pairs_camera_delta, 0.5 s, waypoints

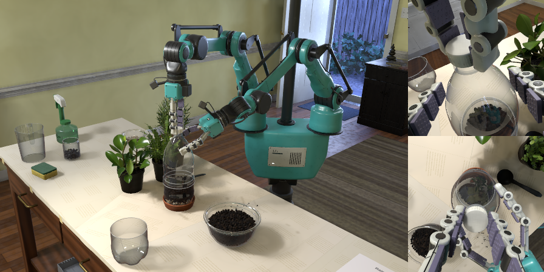R -91 -31 1464, -1 93 38, 40 -34 85, 32. L -88 33 1489, -84 52 -15, -37 -36 86, 89. Camera 833, 1 -92 -38

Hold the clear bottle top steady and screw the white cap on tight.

R: position x=+1 y=-1 z=-1 rotation rx=-0.1 ry=+12.1 rz=+4.9 grip=-6 | L: position x=-1 y=+1 z=+0 rotation rx=+0.1 ry=+0.1 rz=-0.1 grip=-6
